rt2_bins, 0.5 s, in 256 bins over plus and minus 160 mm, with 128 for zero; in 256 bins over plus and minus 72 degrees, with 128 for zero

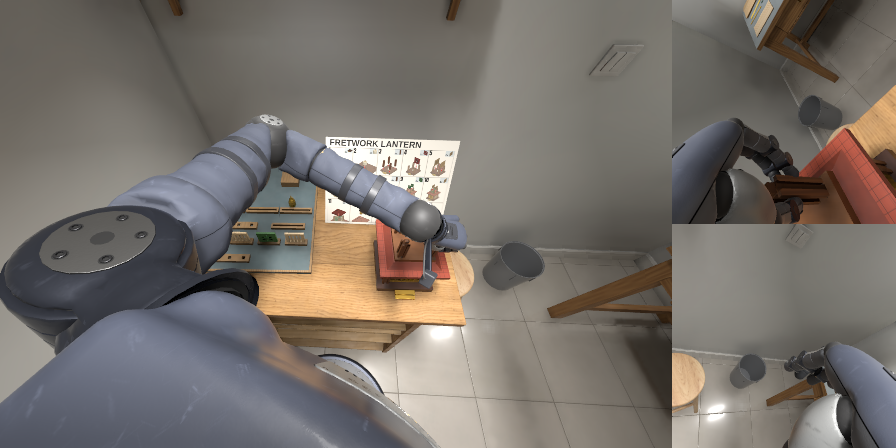R 530 -290 531, 0 0 -100, 100 0 0, 96, tips 15 -12 123, 21 106 124, 4 106 125, -13 107 122, -28 104 102. L 503 11 214, 29 20 -94, -57 82 0, 14, tips 15 -32 124, 24 -61 125, 6 -61 125, -10 -43 56, -22 -42 51. Base. Head 35 56. Camera 108 40 766, 46 32 -83, 58 -82 0

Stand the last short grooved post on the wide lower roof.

0 128 128 128 128 128 128 0 128 128 128 128 128 128 128 128 128 128 128 128 128 128 128 128 128 123 128 128 128 255 128 128 128 128 128 128 128 128 128 128 128 128 128 128 128 128 128 128 128 128
